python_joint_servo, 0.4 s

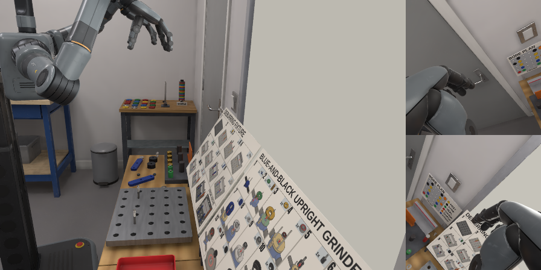R joints 23 72 33 121 80 -115 27, 439 -422 1379, 0 0 -100, 100 0 0, 96, tips 17 -13 122, 29 106 123, 6 107 125, -18 107 121. L joints 101 57 -54 96 -100 99 -121, 514 32 1384, 0 0 -100, -100 0 0, 96, tips 17 13 122, 29 -106 123, 6 -107 125, -18 -107 121. Torso joints 779. Base. Camera 209 -1380 1412, 39 86 -32, 92 -40 4
right.servo_j([0.406, 1.257, 0.582, 2.106, 1.402, -2.007, 0.466])
right.gripper.move(0.096)
right.move_thumb(0.017, -0.013, 0.122)
right.move_index(0.029, 0.106, 0.123)
right.move_middle(0.006, 0.107, 0.125)
right.move_ring(-0.018, 0.107, 0.121)
left.servo_j([1.762, 0.995, -0.936, 1.682, -1.750, 1.727, -2.106])
left.gripper.move(0.096)
left.move_thumb(0.017, 0.013, 0.122)
left.move_index(0.029, -0.106, 0.123)
left.move_middle(0.006, -0.107, 0.125)
left.move_ring(-0.018, -0.107, 0.121)
torso.move(0.779)
base.move(0.000, 0.000, 0.000)

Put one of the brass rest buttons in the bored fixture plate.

right.servo_j([0.382, 1.242, 0.663, 2.143, 1.427, -2.050, 0.472])
left.servo_j([1.778, 1.012, -0.918, 1.733, -1.731, 1.754, -2.068])
base.move(0.016, 0.000, 0.028)
